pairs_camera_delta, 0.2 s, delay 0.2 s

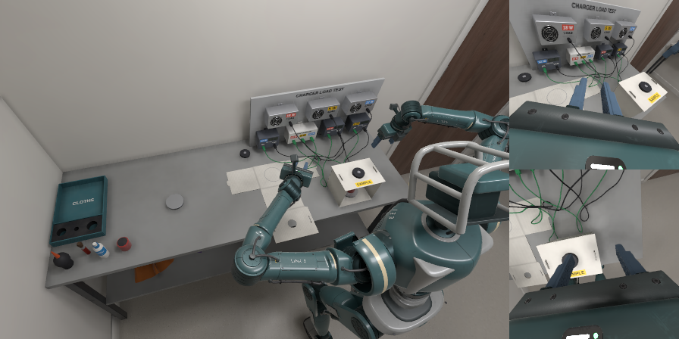R 542 -113 1211, -8 46 89, 95 -22 20, 76. L 183 -21 1123, 32 -44 84, 93 30 -20, 27. Base. Camera 1139, 3 -61 -79

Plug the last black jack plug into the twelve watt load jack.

R: position x=-29 y=+82 z=-46 rotation rx=-12.6 ry=+3.2 rz=-1.8 grip=+12 | L: position x=+0 y=+0 z=+0
